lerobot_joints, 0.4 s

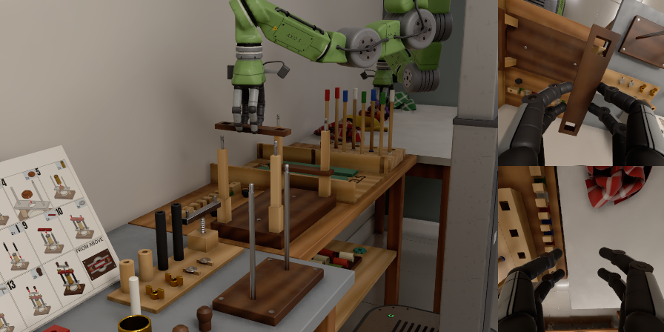R joints 50 2 2 112 115 154 155, 305 -462 909, 0 0 -100, -1 -100 0, 55, tips 19 -35 147, 18 35 147, -18 35 147, -18 -35 147. L joints 58 -15 80 49 119 150 -12, 308 551 1034, 2 0 -100, -30 95 -1, 33, tips 18 30 146, 18 -19 146, -18 -30 146, -18 19 146. Torso joints 808. Base. Camera -353 1713 1301, 48 -84 -26, -87 -49 -2
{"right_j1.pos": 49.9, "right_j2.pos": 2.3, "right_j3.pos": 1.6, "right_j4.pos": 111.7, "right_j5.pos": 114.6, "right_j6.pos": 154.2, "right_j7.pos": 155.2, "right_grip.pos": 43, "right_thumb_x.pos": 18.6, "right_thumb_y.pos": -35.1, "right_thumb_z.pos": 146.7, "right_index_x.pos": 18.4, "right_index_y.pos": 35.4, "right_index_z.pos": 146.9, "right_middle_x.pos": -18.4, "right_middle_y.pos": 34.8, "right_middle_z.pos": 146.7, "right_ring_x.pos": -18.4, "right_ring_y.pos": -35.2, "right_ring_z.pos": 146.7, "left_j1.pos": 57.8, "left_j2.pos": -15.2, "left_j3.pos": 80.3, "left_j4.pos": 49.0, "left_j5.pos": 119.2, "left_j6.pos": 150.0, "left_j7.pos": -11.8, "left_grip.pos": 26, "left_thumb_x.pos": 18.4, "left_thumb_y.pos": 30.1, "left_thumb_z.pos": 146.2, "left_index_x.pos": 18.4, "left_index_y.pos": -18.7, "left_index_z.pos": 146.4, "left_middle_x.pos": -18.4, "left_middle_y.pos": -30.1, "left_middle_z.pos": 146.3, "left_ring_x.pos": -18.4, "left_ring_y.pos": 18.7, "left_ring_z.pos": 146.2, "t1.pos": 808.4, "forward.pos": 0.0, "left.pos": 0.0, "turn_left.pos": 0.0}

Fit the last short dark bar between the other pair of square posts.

{"right_j1.pos": 49.9, "right_j2.pos": 2.2, "right_j3.pos": 1.6, "right_j4.pos": 111.7, "right_j5.pos": 114.7, "right_j6.pos": 154.2, "right_j7.pos": 155.3, "right_grip.pos": 43, "right_thumb_x.pos": 18.6, "right_thumb_y.pos": -35.2, "right_thumb_z.pos": 146.7, "right_index_x.pos": 18.4, "right_index_y.pos": 35.5, "right_index_z.pos": 146.8, "right_middle_x.pos": -18.4, "right_middle_y.pos": 35.3, "right_middle_z.pos": 146.6, "right_ring_x.pos": -18.4, "right_ring_y.pos": -35.8, "right_ring_z.pos": 146.5, "left_j1.pos": 58.5, "left_j2.pos": -10.6, "left_j3.pos": 71.6, "left_j4.pos": 50.0, "left_j5.pos": 124.2, "left_j6.pos": 143.0, "left_j7.pos": -7.4, "left_grip.pos": 15, "left_thumb_x.pos": 18.4, "left_thumb_y.pos": 18.1, "left_thumb_z.pos": 143.5, "left_index_x.pos": 18.4, "left_index_y.pos": 0.9, "left_index_z.pos": 138.6, "left_middle_x.pos": -18.4, "left_middle_y.pos": -12.1, "left_middle_z.pos": 141.7, "left_ring_x.pos": -18.4, "left_ring_y.pos": -0.9, "left_ring_z.pos": 138.5, "t1.pos": 808.5, "forward.pos": 0.0, "left.pos": 0.2, "turn_left.pos": 0.0}
